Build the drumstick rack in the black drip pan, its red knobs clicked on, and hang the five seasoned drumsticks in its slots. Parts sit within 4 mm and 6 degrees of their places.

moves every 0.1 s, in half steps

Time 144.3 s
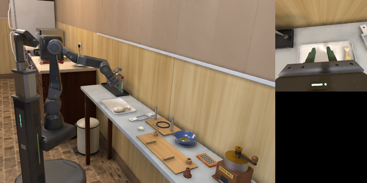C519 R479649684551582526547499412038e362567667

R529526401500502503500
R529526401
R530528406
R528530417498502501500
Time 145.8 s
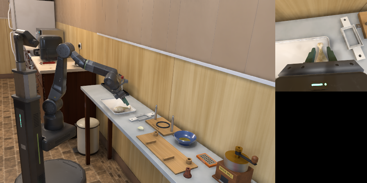C519 R490661655550583526546500411038e381570662

hold
hold
R506512505
R514526512
R521534515
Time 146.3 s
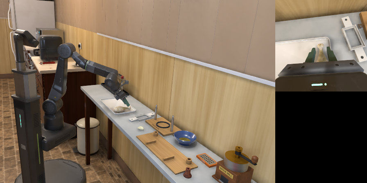C519 R492664656550583526546500411038e383571663

R522534516500500500497
R519532516
R514524512
R506512505500500500497
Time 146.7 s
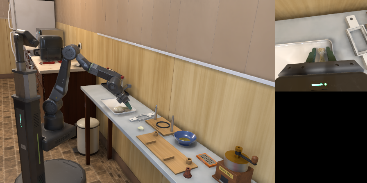C519 R496671659550583526546500411035e390573663

R501502502
hold
R498498501499500498497
hold
